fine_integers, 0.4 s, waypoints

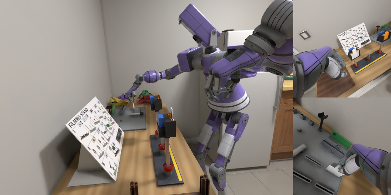R 416 -574 893, -9 4 -99, 90 -42 -10, 0, tips 15 37 125, 24 51 126, 6 53 125, -10 41 66. L 533 452 1160, -13 -22 -97, -86 51 0, 13, tips 15 -33 124, 24 -60 126, 6 -61 125, -10 -40 66. Base. Camera 914 755 1283, -42 -87 -25, -89 45 -6
41614,-57412,89293,-25711,-16473,813,33,1485,3667,12455,2357,5112,12589,606,5287,12461,-1008,4054,6596,53254,45219,115985,14449,-25227,1907,1268,1524,-3290,12401,2379,-6037,12559,590,-6081,12520,-998,-4012,6599,0,0,0

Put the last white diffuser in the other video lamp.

41611,-57413,90171,-25710,-16475,816,0,1673,5080,11951,2213,4711,12356,606,4887,12261,-1007,4059,6067,53222,45285,115989,14449,-25227,1906,1243,1524,-3343,12497,2383,-6101,12569,592,-6077,12523,-1000,-4011,6608,-16,-16,-2
